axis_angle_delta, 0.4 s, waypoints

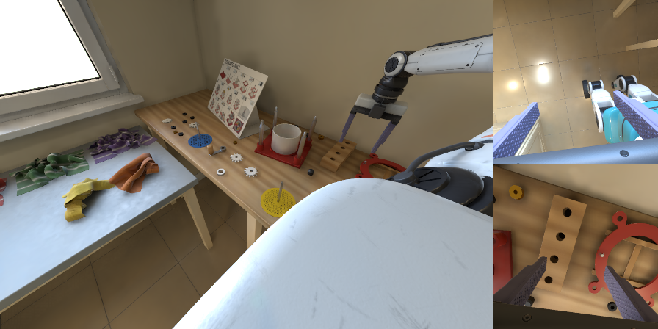R 183 -708 102, 1 0 -100, -99 -14 -1, 99. L 257 270 308, 0 0 -100, 0 -100 0, 128. Base. Head -46 43. Camera 128 -59 465, 51 -52 -68, -72 -70 0

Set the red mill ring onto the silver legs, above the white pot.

right position: -5.6 -2.2 -2.8; rotation: -0.03 0.09 -1.00 8.1; gripper: 8.7
left position: 0.0 0.0 0.0
base: 0.0 0.0 0.0
head: 0.1 0.0
